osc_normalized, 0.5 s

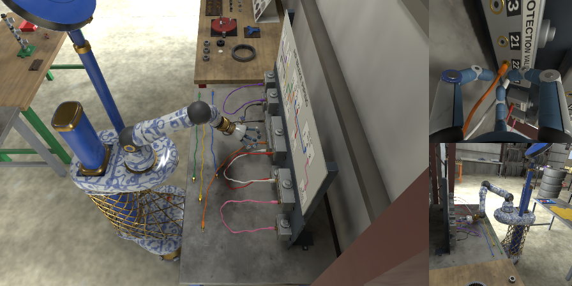R 639 161 83, 88 -18 -44, 24 -64 73, 27, tips 0 -22 133, 19 11 132, -19 11 133. Base. Camera 475 -745 1305, -4 59 -81, 100 3 -3

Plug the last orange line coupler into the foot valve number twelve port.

[-0.498, -0.039, 0.083, 0.006, 0.532, -0.164, 0.62, 0.000, 0.000, 0.000, 0.000, 0.000, 0.000, 0.000, 0.000, 0.000, 0.000, 0.000, 0.000]
